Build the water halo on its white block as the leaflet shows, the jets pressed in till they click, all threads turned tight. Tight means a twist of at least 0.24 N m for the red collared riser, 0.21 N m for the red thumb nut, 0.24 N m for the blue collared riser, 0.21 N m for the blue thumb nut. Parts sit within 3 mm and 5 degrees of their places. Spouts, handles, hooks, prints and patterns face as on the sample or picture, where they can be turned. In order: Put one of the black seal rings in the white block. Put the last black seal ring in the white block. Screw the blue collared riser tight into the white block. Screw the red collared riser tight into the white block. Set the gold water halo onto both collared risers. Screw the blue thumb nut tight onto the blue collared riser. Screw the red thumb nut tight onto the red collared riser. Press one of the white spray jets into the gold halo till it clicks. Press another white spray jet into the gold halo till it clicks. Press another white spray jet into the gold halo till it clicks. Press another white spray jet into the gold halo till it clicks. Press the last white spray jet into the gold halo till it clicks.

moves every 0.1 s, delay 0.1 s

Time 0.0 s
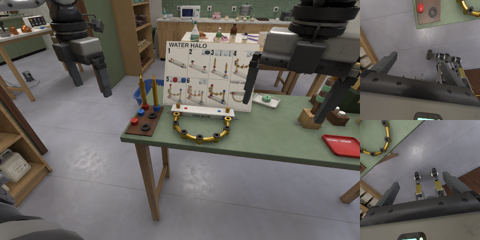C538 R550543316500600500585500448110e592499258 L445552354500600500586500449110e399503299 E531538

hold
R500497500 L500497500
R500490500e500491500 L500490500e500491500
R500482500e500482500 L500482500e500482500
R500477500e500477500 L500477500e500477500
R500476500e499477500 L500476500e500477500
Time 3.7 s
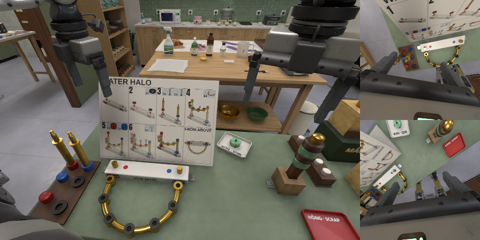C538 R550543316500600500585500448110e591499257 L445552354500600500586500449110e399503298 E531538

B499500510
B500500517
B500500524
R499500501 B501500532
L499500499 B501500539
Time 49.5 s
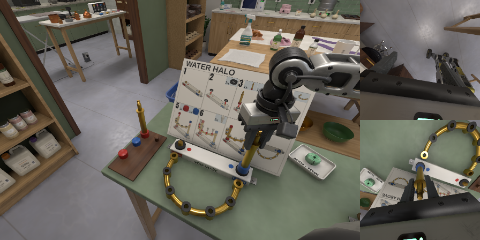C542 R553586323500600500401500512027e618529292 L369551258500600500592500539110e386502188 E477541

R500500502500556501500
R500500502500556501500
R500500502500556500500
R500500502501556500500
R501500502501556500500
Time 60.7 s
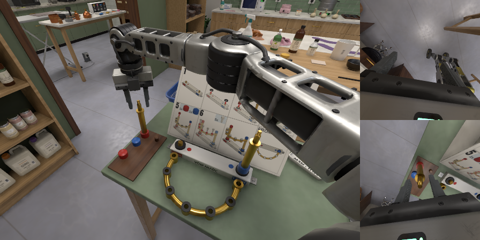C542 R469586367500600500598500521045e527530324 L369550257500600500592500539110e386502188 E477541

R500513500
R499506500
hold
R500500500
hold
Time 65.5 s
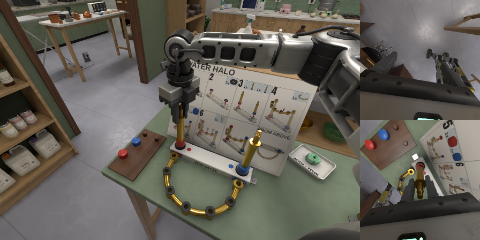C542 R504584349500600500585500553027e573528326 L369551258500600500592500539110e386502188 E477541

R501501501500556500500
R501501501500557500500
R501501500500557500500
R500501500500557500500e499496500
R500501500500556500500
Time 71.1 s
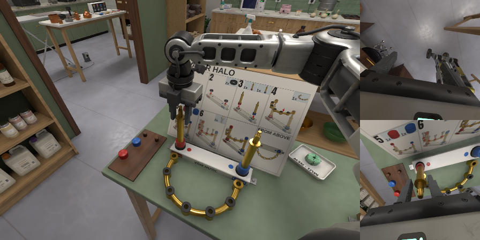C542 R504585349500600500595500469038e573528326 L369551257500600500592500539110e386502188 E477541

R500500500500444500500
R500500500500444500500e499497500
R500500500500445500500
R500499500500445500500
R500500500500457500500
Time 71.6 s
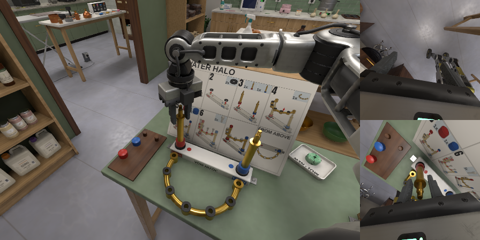C542 R504584349500600500576500565038e573527326 L369550258500600500592500539110e386502188 E477541

R500501500500478500500
hold
hold
R500500500500501500462
hold
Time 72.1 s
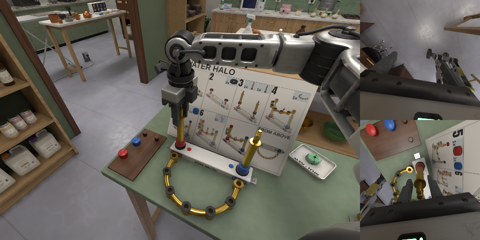C542 R504585349500600500554500584037e573528326 L369550257500600500592500539110e386502188 E477541

hold
hold
R500500501500512500500
R500500501500534500500
R500500500500550500500
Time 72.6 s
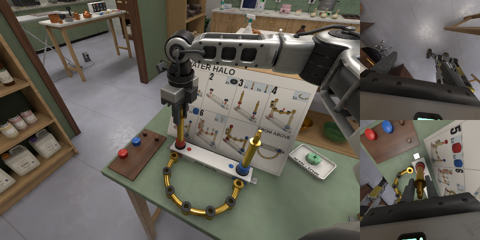C542 R504585349500600500572500570027e573528326 L369550258500600500592500539110e386502188 E477541

R500500500500555500500
R500500500500555500500e500497500
R500500500500556500500
R500500500500556500500
R500500500500556500500
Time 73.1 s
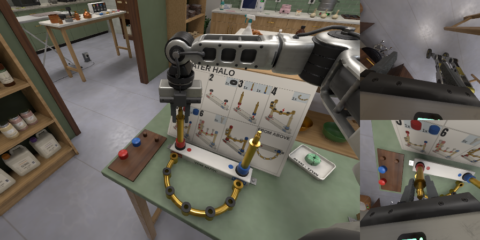C542 R505585349500600500599500485027e573528326 L369551257500600500592500539110e386502188 E477541

R500500500500556500500
R500500500500555500500e499496500
R500500500500555500500
R499500500500556500500
R499500501500556501500
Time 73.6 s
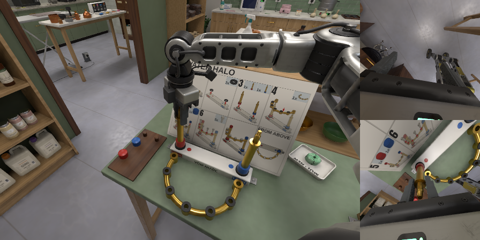C542 R505585349500600500529500404027e573527326 L369551258500600500592500539110e386502188 E477541

R499500501500556501500
R499500501500556501500
R499500501500556500500e499496500
R499500501500555500500
R499500501500555501500
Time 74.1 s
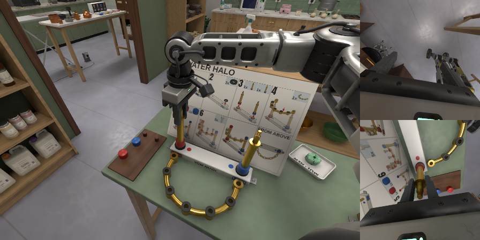C542 R505585349500600500433500426027e573526326 L369551258500600500592500539110e386502188 E477541

R499500501500556501500
R499500501500556500500
R499500501500556500500
R500500502500556500500
R500500502500556500500e499496500
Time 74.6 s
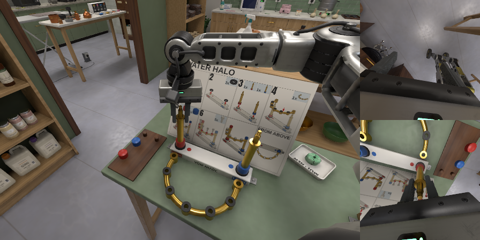C542 R505585349500600500400500509027e573526326 L369551258500600500592500539110e386502188 E477541

R500500502500556500500
R500500502500556500500
R500500501500556500500
R500500501500556500500
R500500501500556500500
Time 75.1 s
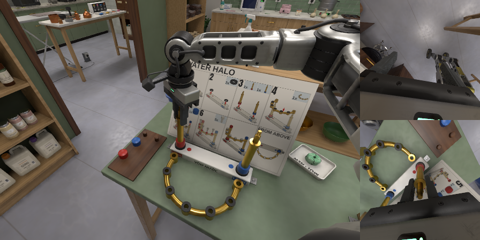C542 R504585349500600500466500594027e573525326 L369550257500600500592500539110e386502188 E477541

R500500501500543500500
R501500501500521500500
R501500501500506500500
hold
hold
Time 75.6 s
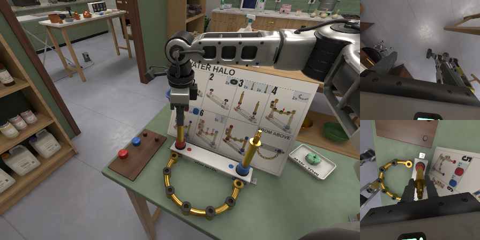C542 R505585349500600500506500600027e573525326 L369551258500600500592500539110e386502188 E477541

R500500501500500500511
hold
hold
R500500500500499500500
R500500499500487500500e499496500
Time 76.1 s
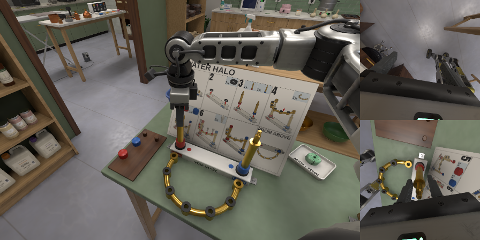C542 R504585349500600500506500600038e573525326 L369550257500600500592500539110e386502188 E477541

R500500499500465500500
R500500500500450500500
R500500500500445500500
R500500501501445500500
R501500500501445500500
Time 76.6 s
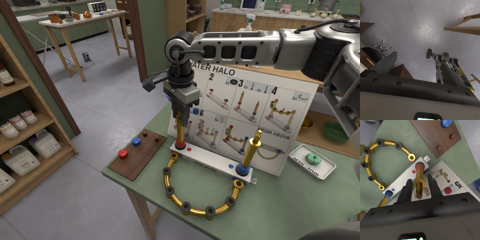C542 R504585349500600500429500571038e573526326 L369551257500600500592500539110e386502188 E477541

R501500499500444500500
R500500500500444500500
R499500500500445500500e499498500
R500500500500445500500
R500499500500444500500
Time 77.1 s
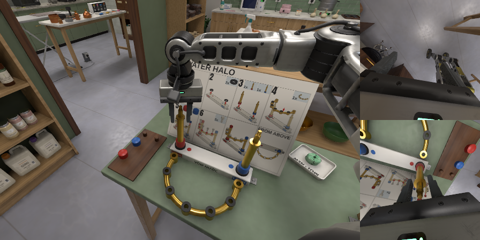C542 R504585349500600500403500476038e573526326 L369550258500600500592500539110e386502188 E477541

R500500500500444500500
R500500500500445500500
R500500500500445500500
R500500500500444500500
R500500500500444500500e500499500
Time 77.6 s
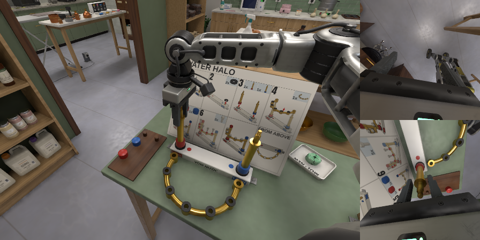C542 R505585349500600500471500404038e573527326 L369550258500600500592500539110e386502188 E477541

R500500500500445500500
R500500500500445500500
R500501500500444500500
R500500500500444500500
R500500500500445500500e500499500
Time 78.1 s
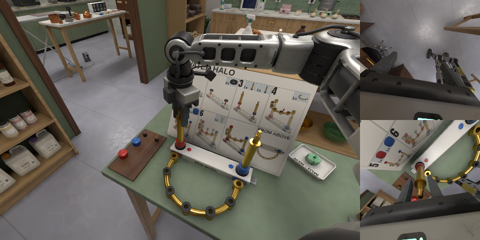C542 R505585349500600500567500426038e573528326 L369551257500600500592500539110e386502188 E477541

R500500500500445500500
R500500500500444500500
R500500500500444500500
R500500500500445500500
R500500500500445500500
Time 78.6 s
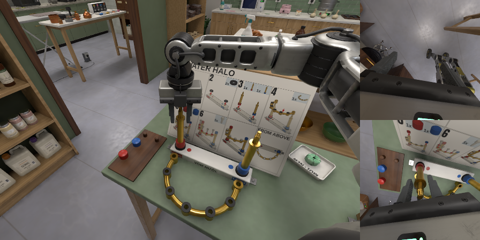C542 R505586349500600500598500519038e573529326 L369551258500600500592500539110e386503188 E477541

R500500500500444500500e499497500
R500500500500444500500
R500500500500457500500
R500500500500479500500
hold
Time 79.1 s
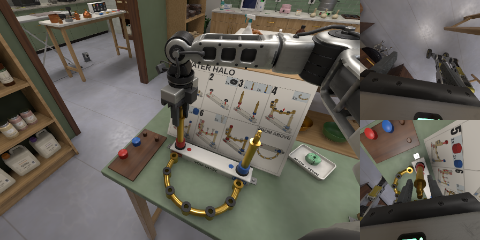C542 R505585349500600500555500584038e573528326 L369551257500600500592500539110e386502188 E477541

hold
R500500500500500500462
hold
hold
hold
R500500501500513500500
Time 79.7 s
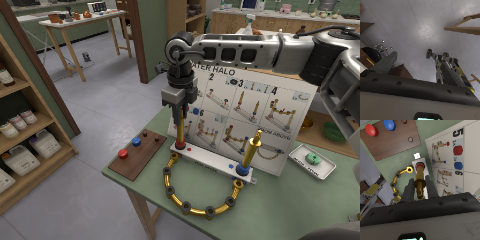C542 R504585349500600500554500584027e573528326 L369551257500600500592500539110e386502188 E477541

R500500501500534500500
R500500501500550500500
R500500500500555500500
R500500500500556500500
R500500500500555500500e499496500
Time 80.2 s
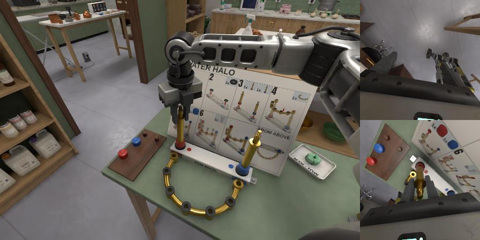C542 R504585349500600500594500535027e573528326 L369551257500600500592500539110e386502188 E477541

R500500500500555500500
R500500500500556500500
R500500500500556500500
R500500500500556500500
R500500500500555500500
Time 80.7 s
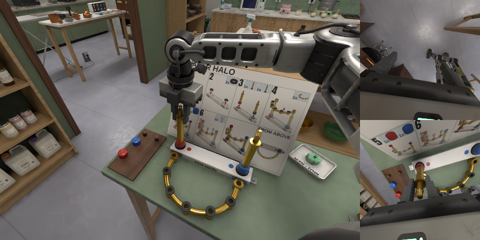C542 R505585349500600500579500438027e573527326 L369550258500600500592500539110e386502188 E477541

R499500501500555500500
R499500501500556500500e500498500
R499500501500556500500
R499500501500556501500
R499500501500556501500
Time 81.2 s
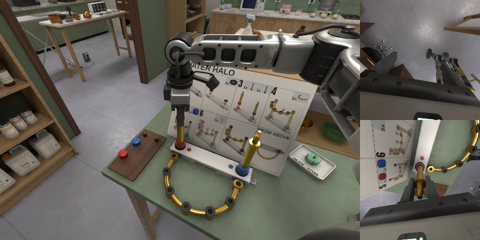C542 R505586349500600500478500403027e573528326 L369551258500600500592500539110e386503188 E477541

R499500501500555500500e499497500
R499500501500555500500
R499500501500556500500
R499500501500556500500
R500500501500556500500e499496500
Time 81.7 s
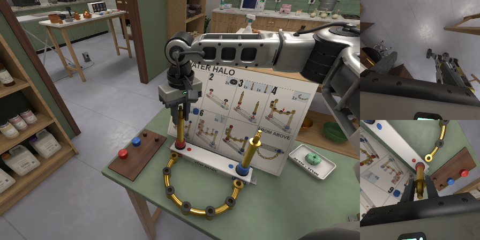C542 R505585349500600500405500469027e573527326 L369551258500600500592500539110e386502188 E477541

R500500502500556500500
R500500502500556500500
R500500502500556500500
R500500501500555500500
R500500501500555500500
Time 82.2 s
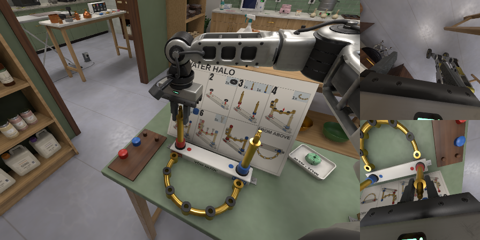C542 R504585349500600500424500565027e573526326 L369550258500600500592500539110e386502188 E477541

R500500501500556500500
R500500501500556500500e499496500
R500500501500544500500
R500500501500522500500
hold
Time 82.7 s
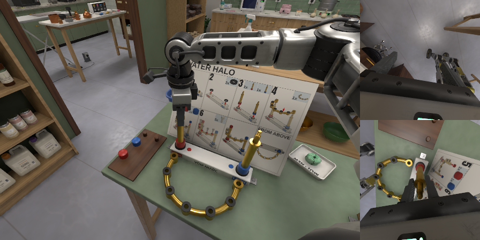C542 R504585349500600500504500600027e573525326 L369551258500600500592500539110e386502188 E477541

hold
R500500501500500500511
hold
hold
hold
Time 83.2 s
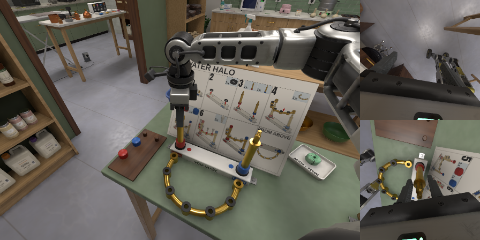C542 R504585349500600500506500600038e573525326 L369551257500600500592500539110e386502188 E477541

R500500499500496500500
R500500500500477500500
R501500500500456500500
R501500500500446500500
R500500500500445500500
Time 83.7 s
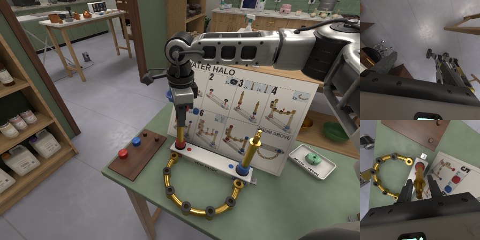C542 R505585349500600500463500593038e573526326 L369551257500600500592500539110e386502188 E477541

R500500500500445500500
R500500500500444500500e500499500
R500500500500444500500
R499500500500445500500
R500501500500445500500
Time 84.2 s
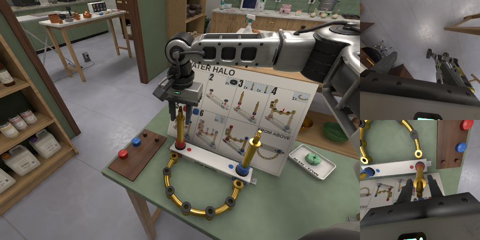C542 R505586349500600500401500517038e573527326 L369551257500600500592500539110e386502188 E477541

R500500500500444500500
R500500500500444500500
R500500500500444501500e500499500
R500500500500445501500
R500500500501445500500
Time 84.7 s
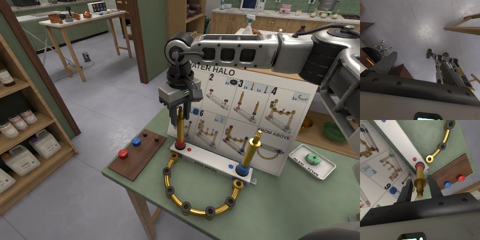C542 R505586349500600500435500424038e573527326 L369551257500600500592500539110e386502188 E477541

R500500500501444500500
R500500500500444500500
R500500500500445500500
R500500500500445500500e499497500
R500500500500445500500
